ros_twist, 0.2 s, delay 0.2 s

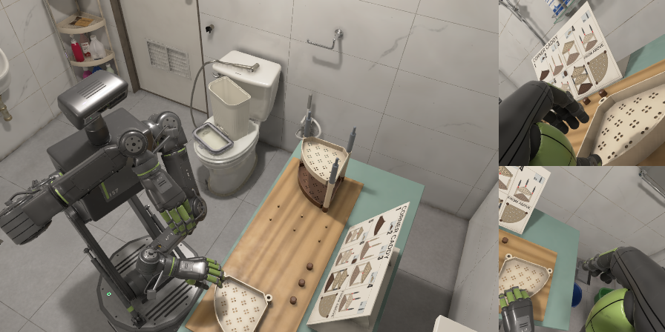R 426 -23 452, 0 0 -100, 100 0 0, 96, tips 15 -12 123, 21 106 124, 4 106 125, -13 107 122, -28 104 102. L 495 10 86, 40 36 -84, -65 -54 -54, 40, tips 15 -19 124, 21 -74 126, 4 -75 125, -13 -75 122, -28 -77 109. Base. Camera 992 -341 1338, -46 48 -75, 72 70 0

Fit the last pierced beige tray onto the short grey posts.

right_twist: {linear: {x: 0.000, y: 0.000, z: 0.000}, angular: {x: 0.00, y: 0.00, z: 0.00}}
right_gripper: {position: 0.096}
right_thumb: {thumb_x: 0.000, thumb_y: 0.000, thumb_z: 0.000}
right_index: {index_x: 0.000, index_y: 0.000, index_z: 0.000}
right_middle: {middle_x: 0.000, middle_y: 0.000, middle_z: 0.000}
right_ring: {ring_x: 0.000, ring_y: 0.000, ring_z: 0.000}
right_little: {little_x: 0.000, little_y: 0.000, little_z: 0.000}
left_twist: {linear: {x: 0.024, y: -0.020, z: -0.091}, angular: {x: 0.00, y: 0.00, z: 0.00}}
left_gripper: {position: 0.027}
left_thumb: {thumb_x: 0.000, thumb_y: -0.008, thumb_z: 0.000}
left_index: {index_x: 0.000, index_y: 0.020, index_z: 0.000}
left_middle: {middle_x: 0.000, middle_y: 0.012, middle_z: 0.000}
left_ring: {ring_x: 0.000, ring_y: 0.014, ring_z: 0.000}
left_little: {little_x: 0.000, little_y: 0.007, little_z: 0.000}
cmd_vel: {linear: {x: 0.000, y: 0.000}, angular: {z: 0.00}}
